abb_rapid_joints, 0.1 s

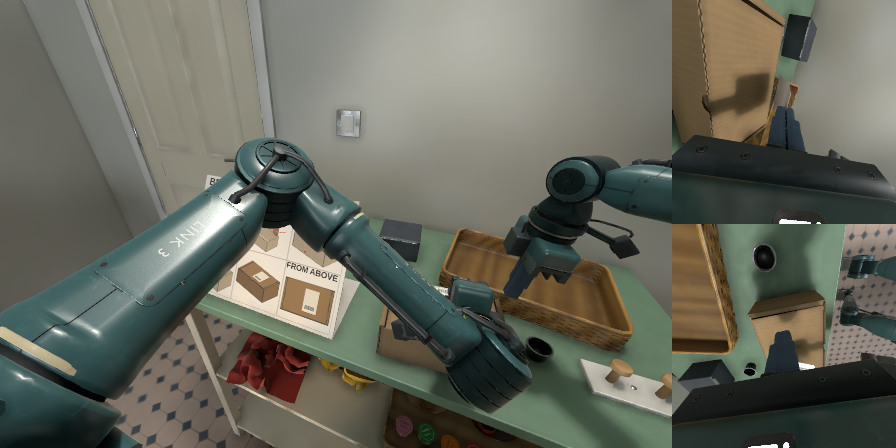R joints 107 25 -109 75 112 -79 -52, 547 -124 171, -1 10 -100, -99 -12 0, 0. L joints 102 1 -117 108 35 -92 33, 503 -30 159, 91 8 -42, 42 3 91, 0. Torso joints 406. Base. Camera 113 34 508, 79 33 -51, 38 -92 0
T_ROB_R: MoveAbsJ [107.0,25.3,-109.5,74.9,112.3,-79.3,-51.6], vmax, fine, tool0;
T_ROB_R: g_MoveTo 0.0;
T_ROB_L: MoveAbsJ [102.5,0.7,-116.8,107.9,34.7,-92.3,33.0], vmax, fine, tool0;
T_ROB_L: g_MoveTo 0.3;
Set_torso [405.9];
Set_base [0.0,0.0,0.0];

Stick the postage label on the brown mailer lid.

T_ROB_R: g_MoveTo 0.2;
T_ROB_L: MoveAbsJ [102.4,0.6,-116.8,107.9,34.8,-92.5,33.1], vmax, fine, tool0;
T_ROB_L: g_MoveTo 0.0;
Set_base [-0.1,0.1,0.0];
